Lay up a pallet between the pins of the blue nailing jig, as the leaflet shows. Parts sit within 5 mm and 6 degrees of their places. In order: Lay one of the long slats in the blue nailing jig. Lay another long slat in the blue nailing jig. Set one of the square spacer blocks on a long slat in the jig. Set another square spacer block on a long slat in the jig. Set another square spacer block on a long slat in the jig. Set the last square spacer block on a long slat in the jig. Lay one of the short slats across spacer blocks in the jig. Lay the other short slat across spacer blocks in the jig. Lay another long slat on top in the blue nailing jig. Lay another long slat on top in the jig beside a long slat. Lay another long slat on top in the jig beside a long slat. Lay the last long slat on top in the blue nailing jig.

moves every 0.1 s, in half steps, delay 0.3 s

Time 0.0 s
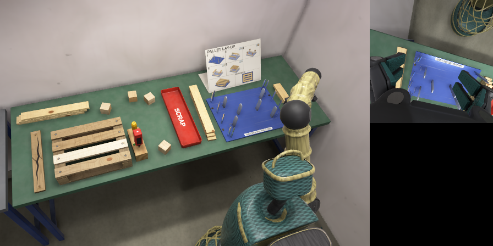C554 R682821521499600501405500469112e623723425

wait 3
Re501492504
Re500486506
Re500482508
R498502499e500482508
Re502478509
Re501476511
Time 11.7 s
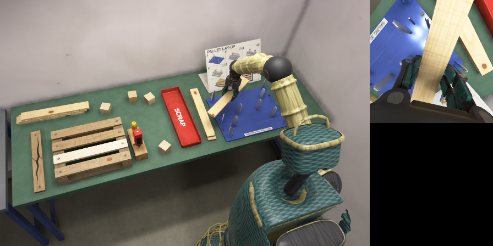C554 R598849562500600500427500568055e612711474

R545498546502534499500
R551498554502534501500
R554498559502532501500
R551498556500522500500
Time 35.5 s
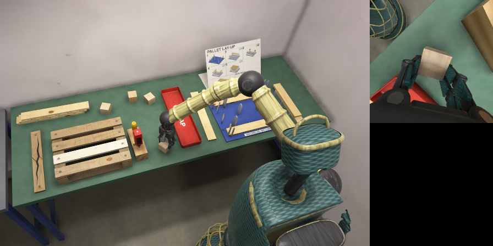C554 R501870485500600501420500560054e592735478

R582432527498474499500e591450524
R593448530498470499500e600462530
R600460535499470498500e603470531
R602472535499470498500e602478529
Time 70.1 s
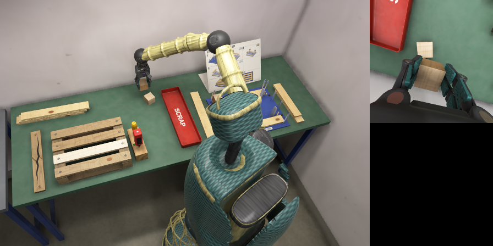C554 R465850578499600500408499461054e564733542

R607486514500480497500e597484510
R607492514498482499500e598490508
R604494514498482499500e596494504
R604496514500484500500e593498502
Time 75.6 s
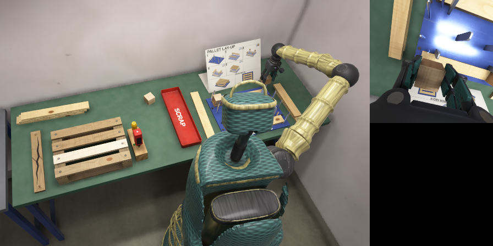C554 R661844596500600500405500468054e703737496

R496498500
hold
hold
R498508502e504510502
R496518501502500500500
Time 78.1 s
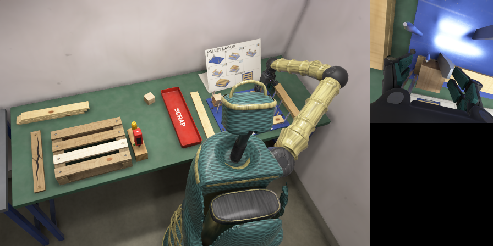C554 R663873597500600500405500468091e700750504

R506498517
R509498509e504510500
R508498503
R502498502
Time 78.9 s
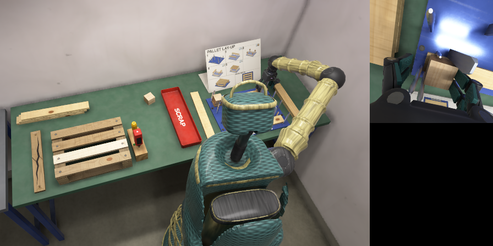C554 R666874603500600500405500468091e699753506

hold
hold
hold
hold
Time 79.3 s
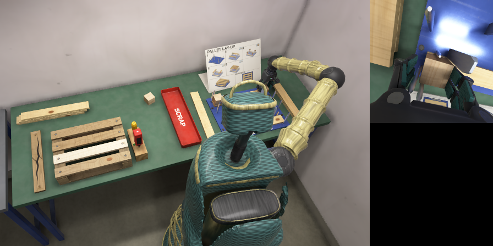C554 R665874603500600500405500468072e699753506

hold
R498490498
R496478498
R496456500
R496438500
R496430500e508470481
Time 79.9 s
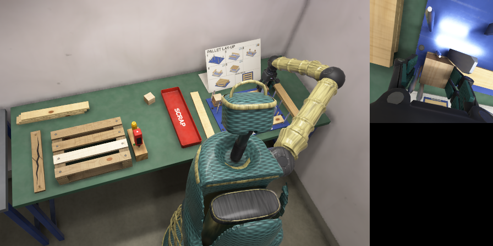C554 R665872603500600500405500468072e699752506

R498434500e508474483
R496452500e503480488
R488470499e496486498
R468484496e490488503
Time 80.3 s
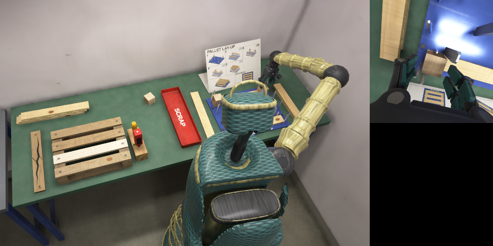C554 R665860603500600500405500468072e701745502

R450488494500500498503e481486510
R427492491e472484517
R409494489500498500500
R395496487500496500500
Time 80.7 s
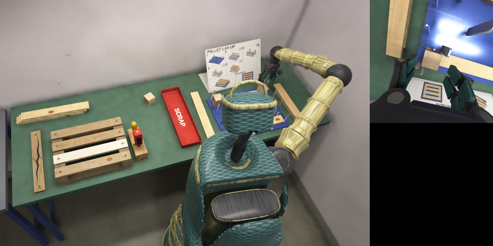C554 R660854602500600500405500468072e699742502

R393496487500496500504e450482526
R391496487500496502500e450488528
R391498487500494502500e446486528
R389498488500492500500e440488531
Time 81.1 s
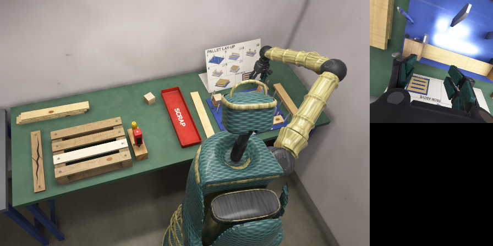C554 R640853600501600500406501467077e689737507

R389498488500492500500e440490529
R389498488500494502500e436490528
R391498487500494502500e436492526
R391500487500494500500e434496526
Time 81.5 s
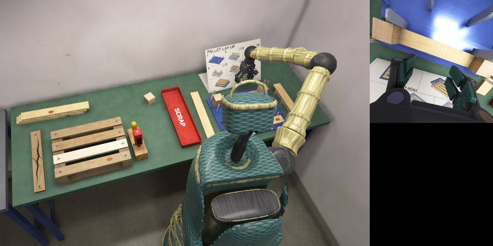C554 R617853597501600500407501462079e676735514

R393500487500494500500e432496526
R391498489500492502500e431496524
R391498489500492502500e429498522
R391500487500494500500e427502521
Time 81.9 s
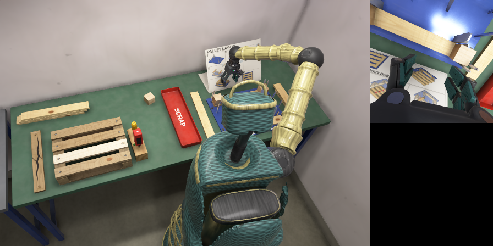C554 R593853594501600500409501458079e661733519

R391500487502494500500e427504519
R391500487502494500500e425504517
R393500487500492502500e423508517
R393500487500492502500e422510515
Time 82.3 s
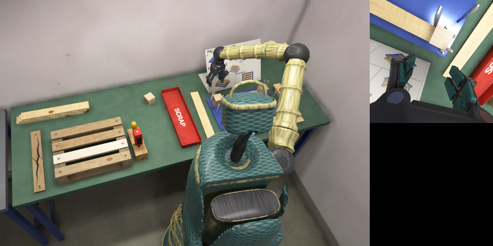C554 R569853591501600500411501454079e644733524

R391500489500494500500e420512512
R393500487500494500500e420514510
R391500487502494502500e418514508
R391500487502494502500e419518506
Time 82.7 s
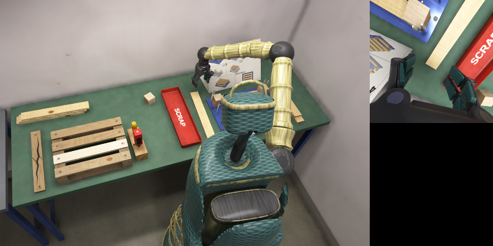C554 R546853588500600500414500449079e627735527

R391500487500492500500e417522504
R391504487500492500500e415526502
R391506489502494500500e416528498
R393508487502494500500
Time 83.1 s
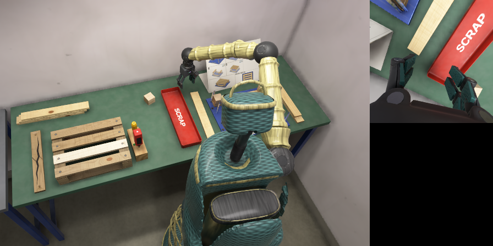C554 R522853585500600500417500445079e609739528

R393510487500494502500
R391514487500494502500
R395522487502494500500e413548489
R399530488e417556488
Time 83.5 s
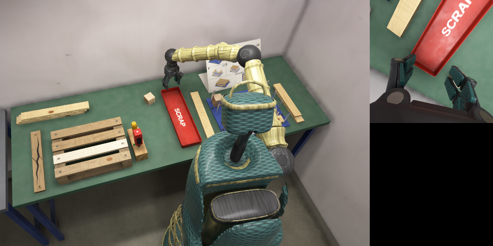C554 R498854582501600500419501441079e589746527

R409538489
R427546491502498502500
R450548494
R476538499
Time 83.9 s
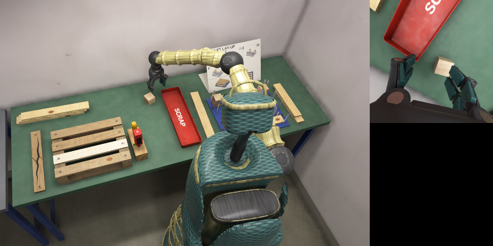C554 R476860579501600500421500438079e570758524

R492526501
R500516500
R500510498
R500504500
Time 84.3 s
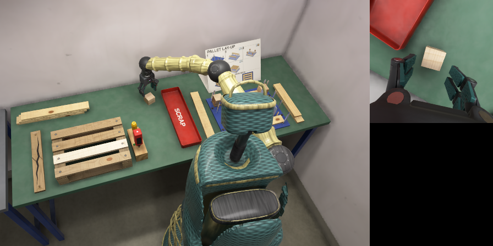C554 R466868578500600500422500438079e563766522

hold
hold
R502500500
hold
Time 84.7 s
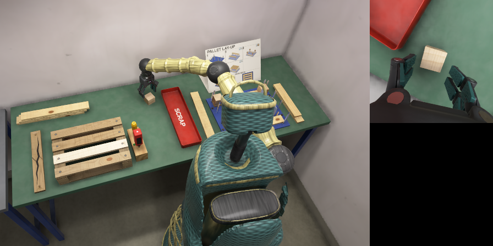C554 R466870578500600500422500438079e562767522

R502500500
hold
hold
R500508500
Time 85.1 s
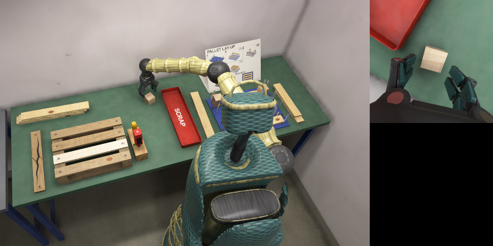C554 R467871578500600500422500438079e563767523

R500518500
R498530500
R498534500e498530504
R498530498e496526503
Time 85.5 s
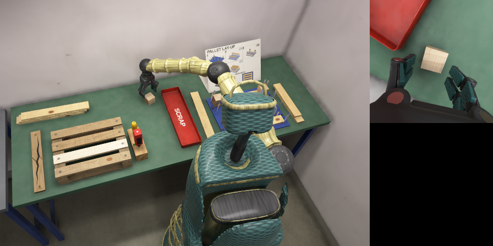C554 R467873578500600500422500438079e562768523

R500520500500500500500e498514500
R500510500
hold
hold
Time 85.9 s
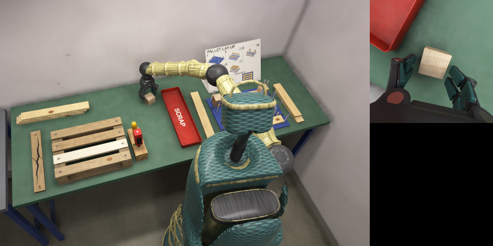C554 R466879579500600500422500438079e561773523

R500498500500500500464
hold
hold
hold
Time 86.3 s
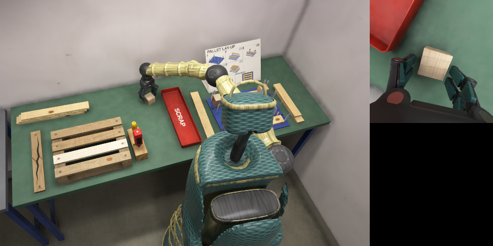C554 R466879579500600500422500438079e561773523

hold
hold
hold
hold
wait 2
